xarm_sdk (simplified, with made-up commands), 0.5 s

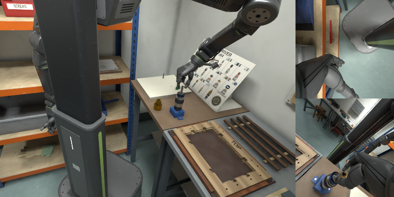R 230 -316 963, -1 1 -100, -76 65 1, 11, tips 13 23 104, 13 56 105, 5 36 58, -8 34 51, -19 34 46. L -111 273 625, -81 -5 -58, -56 -18 81, 81, tips 13 10 103, 18 -89 104, 3 -90 105, -11 -90 102, -24 -88 86. Base. Camera -521 -512 1375, 75 37 -55, 49 -87 9
right.set_servo_cartesian([229.9, -316.0, 962.8, 179.4, 0.1, -130.8])
right.set_gripper_position(118)
right.move_thumb(13.1, 22.7, 104.5)
right.move_index(12.8, 56.4, 105.3)
right.move_middle(5.5, 36.5, 58.4)
right.move_ring(-8.1, 34.0, 51.5)
right.move_little(-18.5, 33.6, 46.3)
left.set_servo_cartesian([-111.0, 272.6, 624.7, 125.8, 6.9, -81.4])
left.set_gripper_position(850)
left.move_thumb(12.6, 10.5, 103.3)
left.move_index(17.7, -89.1, 104.2)
left.move_middle(3.4, -89.6, 105.2)
left.move_ring(-10.5, -90.1, 102.1)
left.move_little(-23.7, -87.9, 85.7)
base.move(0.0, 0.0, 0.0)

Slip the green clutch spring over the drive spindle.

right.set_servo_cartesian([230.2, -315.4, 969.4, 179.4, 0.1, -130.8])
right.set_gripper_position(120)
right.move_thumb(13.2, 22.3, 104.5)
right.move_index(12.4, 55.8, 105.3)
right.move_middle(5.5, 36.7, 61.7)
right.move_ring(-8.1, 34.0, 55.2)
right.move_little(-17.9, 33.0, 49.4)
left.set_servo_cartesian([-111.2, 272.5, 624.7, 125.7, 6.8, -81.4])
left.move_thumb(12.6, 10.4, 103.3)
left.move_index(17.7, -89.0, 104.2)
left.move_middle(3.4, -89.5, 105.2)
left.move_little(-23.6, -87.9, 85.7)
base.move(-0.1, 0.0, 0.0)
